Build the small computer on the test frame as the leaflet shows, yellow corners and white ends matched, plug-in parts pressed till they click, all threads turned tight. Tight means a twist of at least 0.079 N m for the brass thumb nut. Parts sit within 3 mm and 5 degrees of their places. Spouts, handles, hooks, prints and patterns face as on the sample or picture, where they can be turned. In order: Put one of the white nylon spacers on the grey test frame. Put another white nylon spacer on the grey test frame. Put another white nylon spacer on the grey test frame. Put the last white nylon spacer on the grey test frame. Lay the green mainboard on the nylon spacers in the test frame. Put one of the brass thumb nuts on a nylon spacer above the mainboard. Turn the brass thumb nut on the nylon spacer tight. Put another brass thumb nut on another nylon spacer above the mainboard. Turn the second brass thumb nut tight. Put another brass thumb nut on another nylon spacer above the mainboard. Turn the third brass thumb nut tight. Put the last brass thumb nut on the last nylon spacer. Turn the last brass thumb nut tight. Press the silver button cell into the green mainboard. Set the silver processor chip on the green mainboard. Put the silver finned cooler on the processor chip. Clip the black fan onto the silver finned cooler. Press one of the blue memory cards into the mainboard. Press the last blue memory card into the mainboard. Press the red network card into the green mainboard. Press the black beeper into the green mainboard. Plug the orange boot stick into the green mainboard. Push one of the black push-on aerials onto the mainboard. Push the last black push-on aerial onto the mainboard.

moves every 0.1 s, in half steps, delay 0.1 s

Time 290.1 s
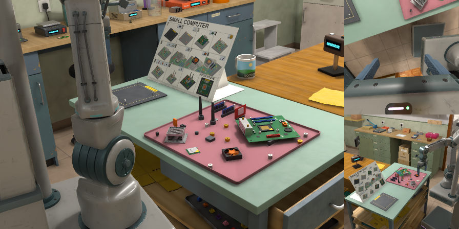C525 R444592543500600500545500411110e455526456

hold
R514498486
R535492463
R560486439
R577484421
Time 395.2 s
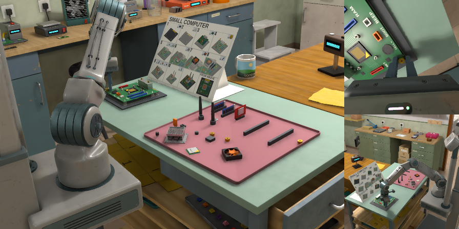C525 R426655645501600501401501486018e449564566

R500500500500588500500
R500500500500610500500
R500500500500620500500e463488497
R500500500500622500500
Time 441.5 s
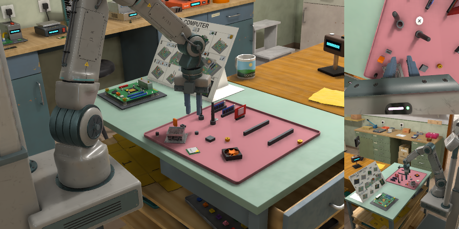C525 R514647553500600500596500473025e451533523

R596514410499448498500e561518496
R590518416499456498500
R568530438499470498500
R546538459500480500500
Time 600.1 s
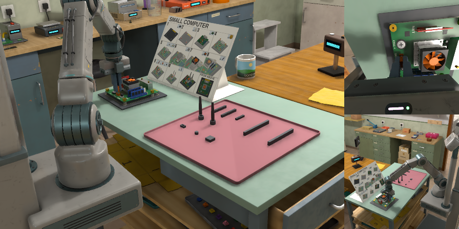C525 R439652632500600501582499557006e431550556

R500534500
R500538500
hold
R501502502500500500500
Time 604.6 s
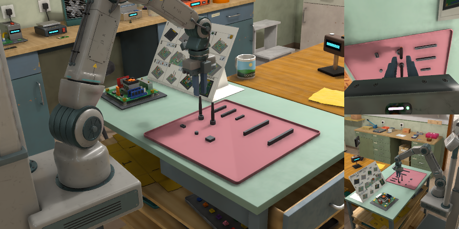C525 R519640578501600500580500560021e459538529

R500560500
R500554500
R500546500
R500536500
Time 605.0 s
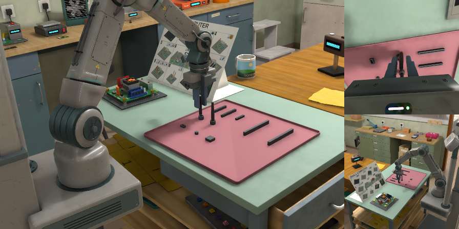C525 R519651577500600500580500559021e462541533

R498528501
R500518500
R500510500
R500506500
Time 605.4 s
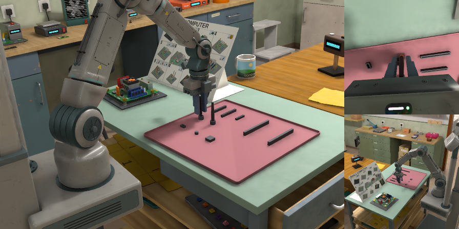C525 R519656578500600500580500560021e464543535

hold
hold
R500498500500500500479
hold
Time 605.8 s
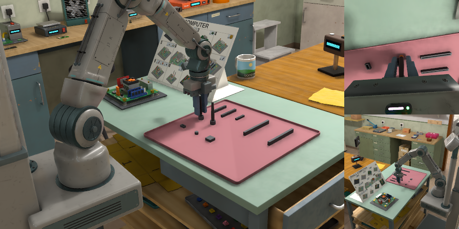C525 R519657578501600500580500560021e464543536

hold
hold
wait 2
R500470500
R498438501
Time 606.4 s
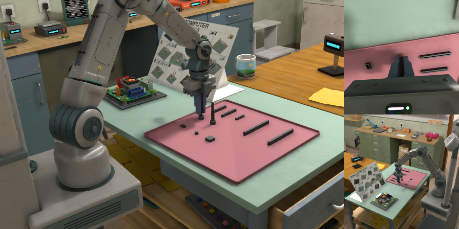C525 R519657578500600500580500560010e464543536

R490416512
R479418529
R459436556500500500500
R445458574
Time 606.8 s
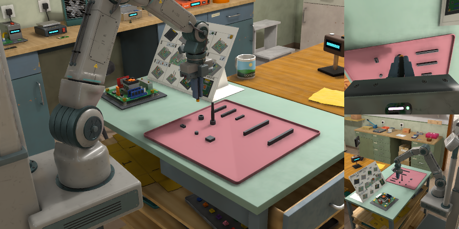C525 R516641582501600500580499559010e459539531

R432482590
R426494599500502500500e474516544
R424500604e475522552
R424500604e476524554
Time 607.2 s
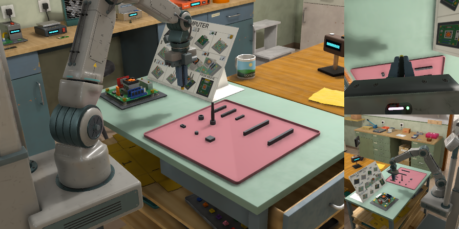C525 R502637600501600500581499559010e454540536

R425502601
R425500601500502500500
R423500602
R425502601
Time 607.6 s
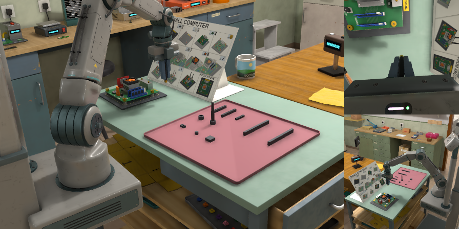C525 R487637622501600500582499558010e449546547

R428506598
R435512589503502501500
R451524568
R467532543
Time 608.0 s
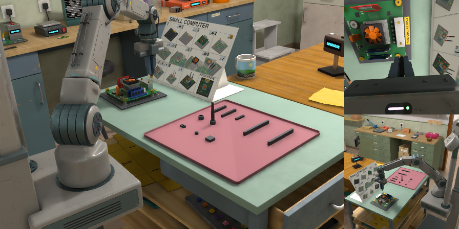C525 R472638641501600500582499557010e445555560

R484524521
hold
hold
hold
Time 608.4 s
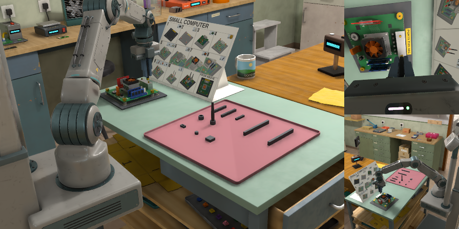C525 R469642645501600501582499557010e444560564

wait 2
R502504499
R504508499
R504512499
R501510497
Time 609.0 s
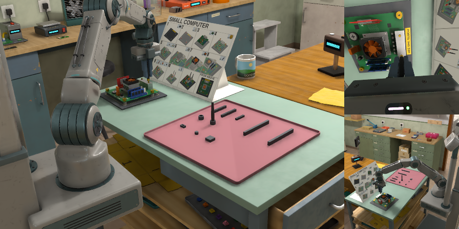C525 R470643645501600501582499557010e444560564

R499510498
R499512498
hold
hold
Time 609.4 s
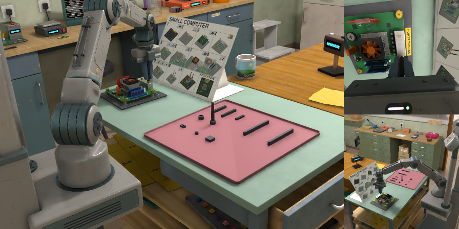C525 R470645645501600501582499557010e445560564

R500508500
R502514499
R502520499
R502524499
R502530499
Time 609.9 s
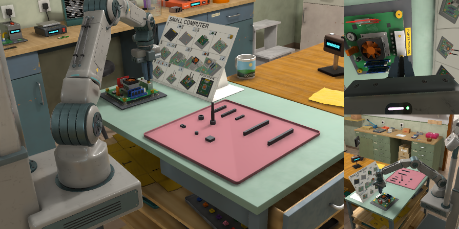C525 R470646645501600501582499557010e445561565

R502534499e493512509
Re493512509
R500532500
R500518500
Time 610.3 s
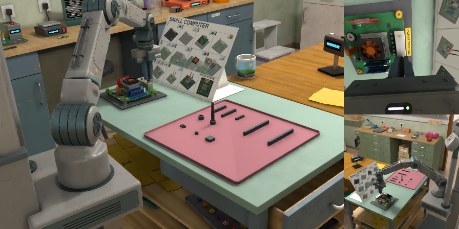C525 R470646645501600501582499557010e444561565

R502504499
R501500497
hold
hold
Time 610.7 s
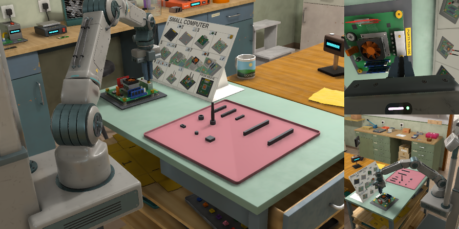C525 R470646645501600500582499557010e444561565

R501500497500500500510
R501500497500500500507
hold
hold
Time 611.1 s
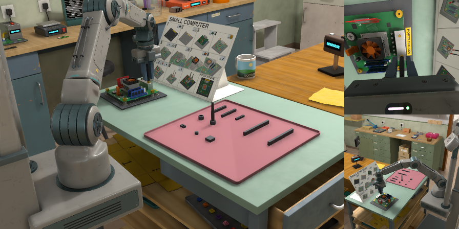C525 R470646645501600500582499557017e444561565

R500494500
R500468500
R500438500
R500410500
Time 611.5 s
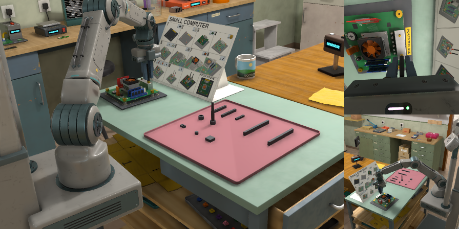C525 R470644645501600500582499557017e444560564

R503400497
R514414482
R529442459498500501505
R549474432
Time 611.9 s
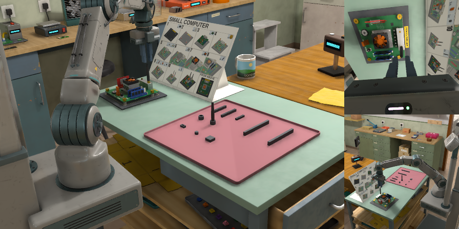C525 R471625644501600501582499557017e444556560

R565494411
R573508399500498500500
R574514397e513454437
R574516397e510462443
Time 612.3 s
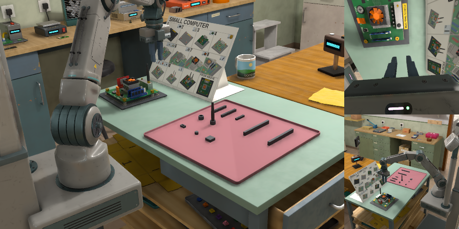C525 R483622627500600500582500558022e448546548

R573514395
R575516394
R575516394500498500500
R576516396
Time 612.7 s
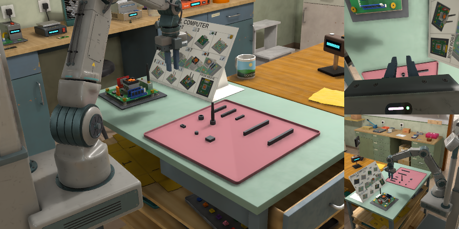C525 R498626605500600500582500558022e450539537

R576514396
R576514396
R574516397499498498500
R571520400
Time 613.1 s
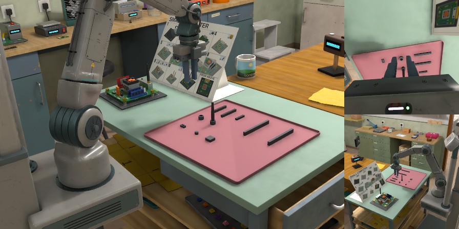C525 R513629584500600501581500559022e455536528

R566524409
R550534430e522506496
R533538453
R514528480
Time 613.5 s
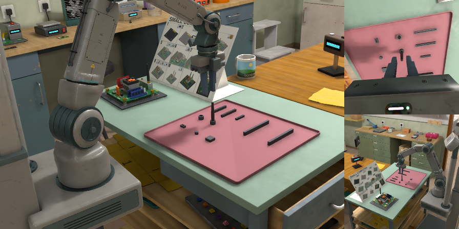C525 R526634565501600501580499559022e460536523

hold
R500500500
hold
hold
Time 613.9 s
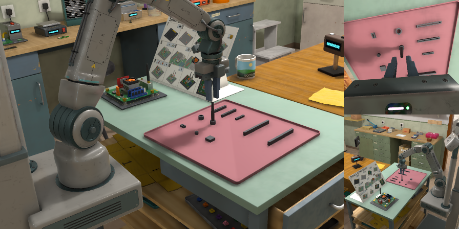C525 R528638563501600500580499559022e461537524

hold
R500510500
R500524500
R500538500
R500548500
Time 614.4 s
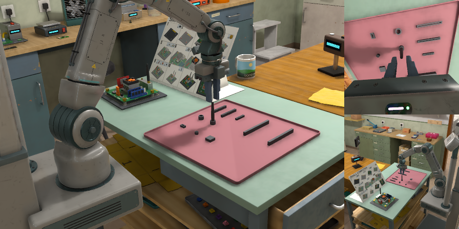C525 R528640563501600500580499559022e462537524

R500552500
R500552500
R499544498
R500536500
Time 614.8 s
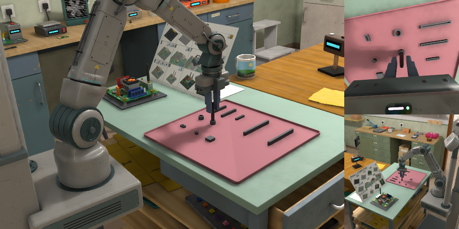C525 R528650563501600500580499559022e466540528

R500528500
R500520500
R499512498
R500508500
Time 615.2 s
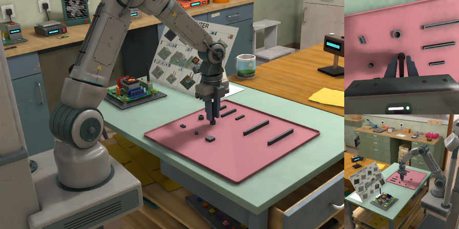C525 R528656563501600500580499559022e468542530

hold
hold
R500498500500500500478
hold
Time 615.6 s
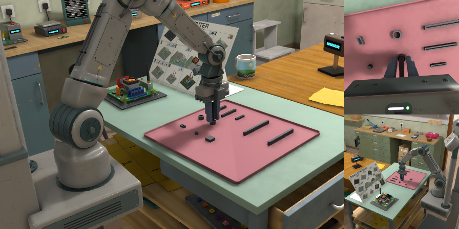C525 R528657563501600500580499559022e469542530

hold
hold
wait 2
R500470500
R498438501
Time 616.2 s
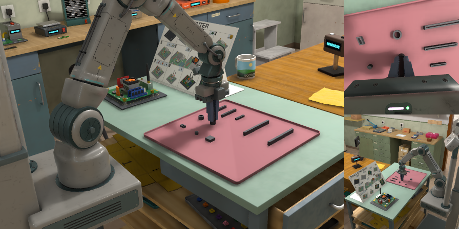C525 R528657563501600500580499559010e468542530

R486414509
R472412523
R452426544
R435448561
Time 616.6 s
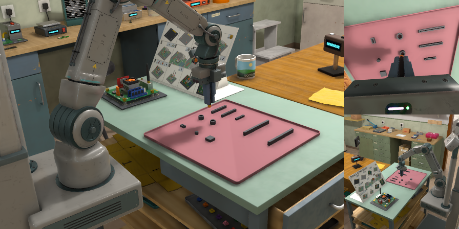C525 R525640566501600500580499559010e462537525

R420472576e457492512
R412486583
R409490586
R411490585
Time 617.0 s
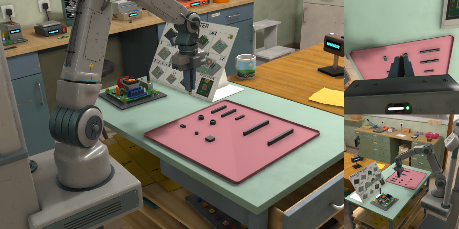C525 R508634582501600500580499559010e453535526

R412492589501502502500
R413492593
R416490594
R419488595
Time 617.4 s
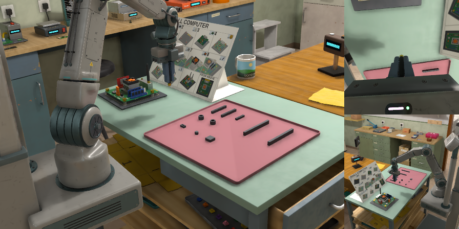C525 R490633600500600500581500559010e448536532

R421488596500502500500e475524552
R425488601e475530559
R430488604e479538564
R438486607
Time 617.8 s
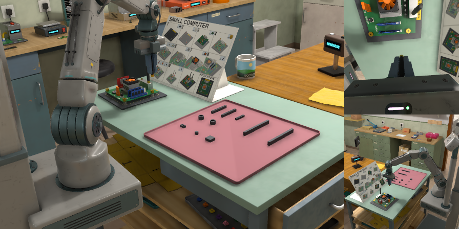C525 R474630621501600500582500558010e443541542

R448486612
R457486613
R471494603502502499500
R482506588
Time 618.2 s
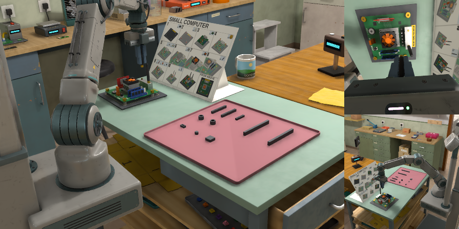C525 R464627643501600499582500558010e441553558

R490536564
R497564542
R499574520
R501564508
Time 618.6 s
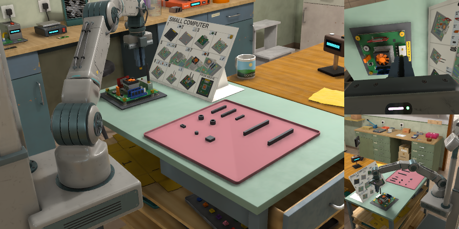C525 R462636655501600500582499557010e442567569

R500538500
hold
hold
hold
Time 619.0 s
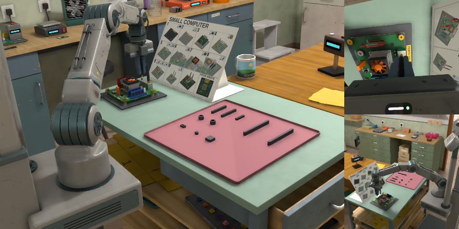C525 R462643656501600500582499557010e442569571

R502500499
R500504500
R500508500
R500512500
R500512500
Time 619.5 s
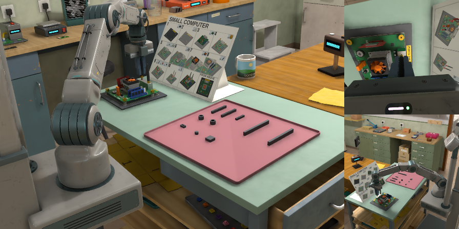C525 R462644656501600500582499557010e442569571

R500510500
R500510500
hold
hold
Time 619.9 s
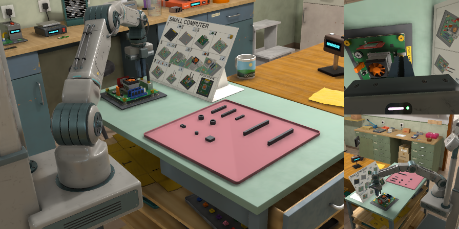C525 R462646656501600501582499557010e442570572

R502508499
R502512499
R502518499
R500524500
R500528500
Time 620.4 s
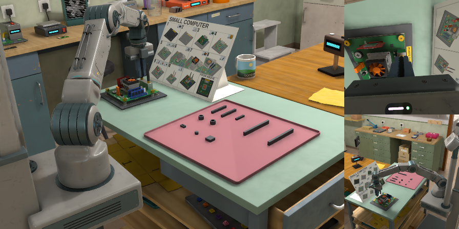C525 R462646656501600501582499557010e442570572

R500532500
hold
R500530500
R499516498
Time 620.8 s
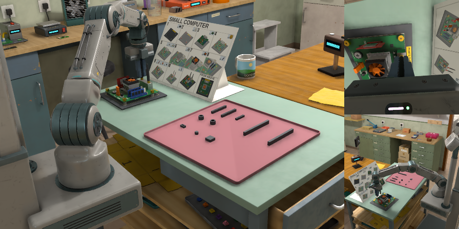C525 R462646656501600501582499557010e443570572

R499504498
R499502498
R499500498
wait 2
R501500497500500500510
